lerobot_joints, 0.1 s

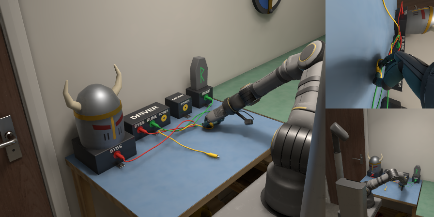R joints 79 52 48 103 34 22 -156, 513 -223 2, 54 -29 -79, 48 88 0, 3, tips 13 27 91, 16 47 92, 6 38 53. Torso joints 539. Base. Camera -240 670 655, 68 -59 -44, -68 -73 -7
{"j1.pos": 79.4, "j2.pos": 51.9, "j3.pos": 48.0, "j4.pos": 102.9, "j5.pos": 34.4, "j6.pos": 22.4, "j7.pos": -155.8, "grip.pos": 4, "thumb_x.pos": 12.9, "thumb_y.pos": 26.9, "thumb_z.pos": 90.7, "index_x.pos": 16.2, "index_y.pos": 47.5, "index_z.pos": 92.0, "middle_x.pos": 5.6, "middle_y.pos": 37.7, "middle_z.pos": 52.8, "t1.pos": 539.0, "forward.pos": 0.0, "left.pos": 0.0, "turn_left.pos": 0.0}

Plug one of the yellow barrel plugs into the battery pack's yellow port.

{"j1.pos": 79.4, "j2.pos": 52.0, "j3.pos": 47.9, "j4.pos": 102.8, "j5.pos": 34.4, "j6.pos": 22.4, "j7.pos": -155.9, "grip.pos": 1, "thumb_x.pos": 15.9, "thumb_y.pos": 41.4, "thumb_z.pos": 83.1, "index_x.pos": 18.2, "index_y.pos": 33.4, "index_z.pos": 83.5, "middle_x.pos": 5.6, "middle_y.pos": 37.9, "middle_z.pos": 52.8, "t1.pos": 539.0, "forward.pos": 0.0, "left.pos": 0.0, "turn_left.pos": 0.0}
